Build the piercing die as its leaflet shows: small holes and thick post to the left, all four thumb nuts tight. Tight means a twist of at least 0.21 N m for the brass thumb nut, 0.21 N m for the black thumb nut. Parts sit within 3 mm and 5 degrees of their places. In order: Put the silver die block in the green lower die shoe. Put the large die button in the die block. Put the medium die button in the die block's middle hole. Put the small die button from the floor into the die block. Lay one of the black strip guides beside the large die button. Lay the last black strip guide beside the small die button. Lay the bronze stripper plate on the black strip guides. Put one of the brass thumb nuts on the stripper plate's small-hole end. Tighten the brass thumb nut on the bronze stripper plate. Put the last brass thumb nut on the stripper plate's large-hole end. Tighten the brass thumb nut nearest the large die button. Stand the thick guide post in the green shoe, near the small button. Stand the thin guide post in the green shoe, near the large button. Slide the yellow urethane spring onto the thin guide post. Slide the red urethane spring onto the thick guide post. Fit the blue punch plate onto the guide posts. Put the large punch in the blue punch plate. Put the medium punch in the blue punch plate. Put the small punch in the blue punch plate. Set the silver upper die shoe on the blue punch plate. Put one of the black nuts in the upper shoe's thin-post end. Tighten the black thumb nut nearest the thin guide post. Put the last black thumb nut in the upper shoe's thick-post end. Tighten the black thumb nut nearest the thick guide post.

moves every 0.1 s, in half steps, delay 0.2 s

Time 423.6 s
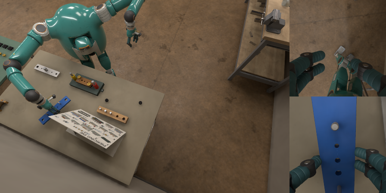C567 R333763340499600498573500432050t500466645i512533646m488533646e281705393 L477733465500600501447501415041t500530646i512471647m488471647e495678537

R560454584503548499500e510484495
R559458585503548499500e516484493
R560460584502550501500e523484492
R558464583502550501500e530486490
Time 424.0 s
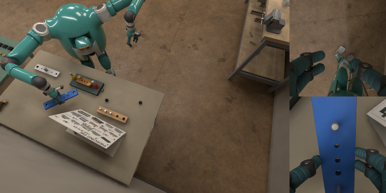C567 R346753358498600499544500410050t500466645i512533646m488533646e281701393 L477733465500600501447501415041t500530646i512471647m488471647e495678537

R560466584501548498500e537486489
R559472585501548498500e542488486
R561476586503550499500e551490486
R561486584502550501500e557492486
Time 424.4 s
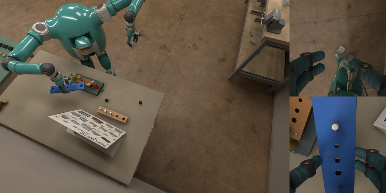C567 R359745376498600499508499400050t500466645i512533646m488533646e287698391 L477733465500600501447501415041t500530646i512471647m488471647e495678537

R557496580500548500500e558494488
R542518562500536500500e544506492
R524530537503522499500e526514495
R511522517503512499500
